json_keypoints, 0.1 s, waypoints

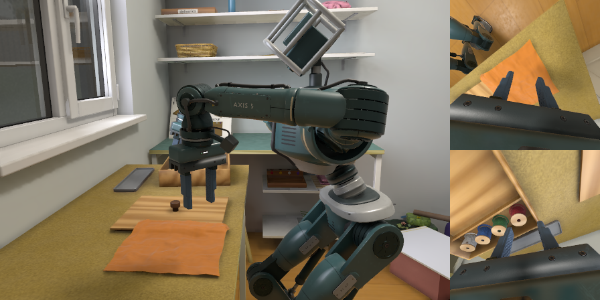R 462 -279 124, 29 -6 -95, 41 91 7, 49. L 414 355 156, 0 -6 -100, 87 49 -3, 46. Base. Camera 452 1088 410, -12 -97 -20, -99 13 -2
{"right": {"points": [426.5, -272.4, 238.3, 447.8, -310.6, 121.4, 476.0, -248.3, 126.3]}, "left": {"points": [414.0, 361.6, 276.1, 442.6, 371.1, 155.4, 385.5, 338.8, 157.1]}, "base": [0.0, 0.0, 0.000]}

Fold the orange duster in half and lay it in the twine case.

{"right": {"points": [435.2, -205.0, 240.7, 443.3, -237.1, 120.4, 484.5, -182.8, 128.3]}, "left": {"points": [432.7, 365.5, 264.3, 463.7, 368.1, 143.8, 403.0, 343.3, 145.5]}, "base": [0.2, 0.3, 0.001]}
